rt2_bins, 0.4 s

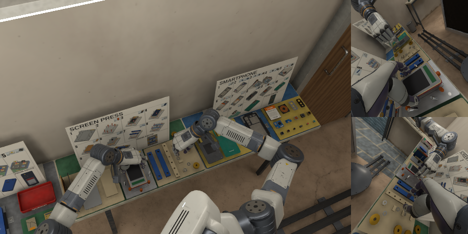R 477 -200 119, 0 0 -100, 0 100 0, 9, tips 15 29 124, 16 64 126, 6 43 74, -10 40 66, -21 40 59. L 502 9 76, -1 -2 -100, 1 100 -2, 69, tips 15 -4 124, 24 -87 125, 6 -88 125, -10 -42 56, -22 -42 51. Base. Camera -12 158 1404, 44 -27 -86, -40 -91 8

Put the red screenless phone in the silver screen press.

0 128 128 128 128 128 128 229 128 128 128 128 128 128 128 128 128 128 128 128 128 128 128 129 126 111 128 128 128 111 128 128 128 128 128 128 128 128 128 128 128 128 128 128 128 128 128 128
